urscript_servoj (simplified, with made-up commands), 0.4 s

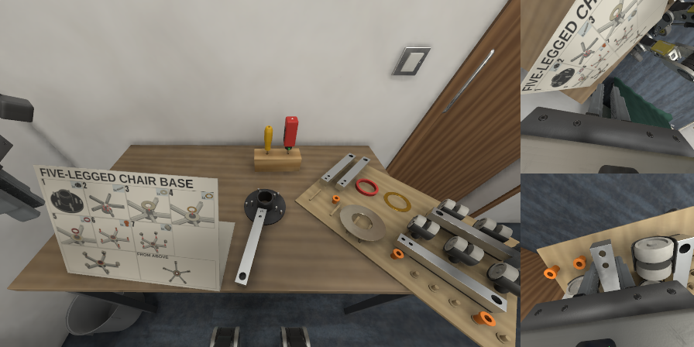R joints 53 93 -85 72 -78 61 114, 273 -644 64, -1 0 -100, -66 75 0, 30. L joints 105 94 -81 131 -74 108 -23, 269 360 300, 0 -1 -100, -89 -46 0, 14. Torso joints 436. Base. Head 0 46. Camera 121 0 530, 69 0 -72, 0 -100 0
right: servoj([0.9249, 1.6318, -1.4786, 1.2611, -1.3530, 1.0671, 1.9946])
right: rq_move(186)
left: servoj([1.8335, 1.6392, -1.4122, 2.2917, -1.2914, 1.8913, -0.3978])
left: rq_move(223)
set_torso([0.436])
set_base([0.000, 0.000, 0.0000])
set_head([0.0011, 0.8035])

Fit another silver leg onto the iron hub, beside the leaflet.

right: servoj([1.0726, 1.7574, -1.3651, 1.5270, -1.4676, 1.2954, 2.0768])
right: rq_move(255)
left: servoj([1.8312, 1.6415, -1.4149, 2.2936, -1.2947, 1.8872, -0.3995])
set_torso([0.437])
set_base([0.000, 0.000, -0.0001])
